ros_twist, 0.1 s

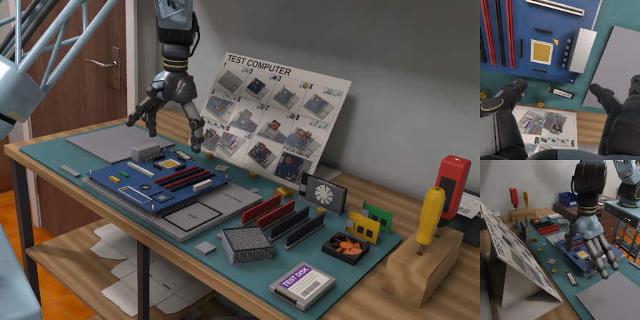R 637 404 86, -1 2 -100, -36 93 2, 121, tips 0 -75 176, 30 125 157, 0 69 178, -30 125 157. Base. Camera 79 -598 514, 57 73 -39, 80 -59 8

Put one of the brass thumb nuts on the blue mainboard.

twist: {linear: {x: 0.211, y: -0.032, z: -0.080}, angular: {x: 0.05, y: 0.04, z: 0.41}}
gripper: {position: 0.104}
thumb: {thumb_x: 0.000, thumb_y: 0.019, thumb_z: 0.001}
index: {index_x: 0.000, index_y: 0.000, index_z: 0.000}
middle: {middle_x: 0.000, middle_y: -0.035, middle_z: 0.000}
ring: {ring_x: 0.000, ring_y: 0.000, ring_z: 0.000}
cmd_vel: {linear: {x: 0.000, y: 0.000}, angular: {z: 0.00}}
